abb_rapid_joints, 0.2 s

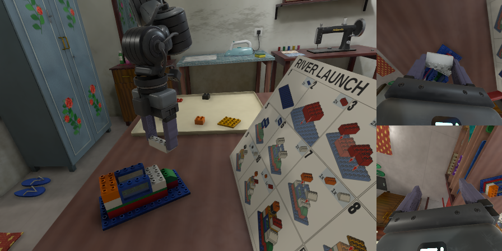R joints -22 5 -15 119 -15 -97 31, 280 -146 212, 0 0 -100, 0 100 0, 94. L joints -1 12 -4 84 -58 -76 0, 378 241 107, 0 0 -100, 88 47 0, 62. Torso joints 663. Base. Camera 809 172 351, -85 28 -45, 35 93 -9
T_ROB_R: MoveAbsJ [-22.2,4.6,-15.5,119.0,-15.4,-96.6,31.4], vmax, fine, tool0;
T_ROB_R: g_MoveTo 94.0;
T_ROB_L: MoveAbsJ [-0.6,12.2,-4.4,83.8,-58.3,-75.9,0.3], vmax, fine, tool0;
T_ROB_L: g_MoveTo 62.2;
Set_torso [662.5];
Set_base [0.0,0.0,0.0];

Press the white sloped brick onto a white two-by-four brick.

T_ROB_R: MoveAbsJ [-22.2,4.5,-15.4,119.0,-15.4,-96.7,31.3], vmax, fine, tool0;
T_ROB_L: MoveAbsJ [4.0,12.7,-8.2,79.8,-60.0,-75.0,-4.3], vmax, fine, tool0;
T_ROB_L: g_MoveTo 51.2;
Set_base [0.1,0.0,0.0];
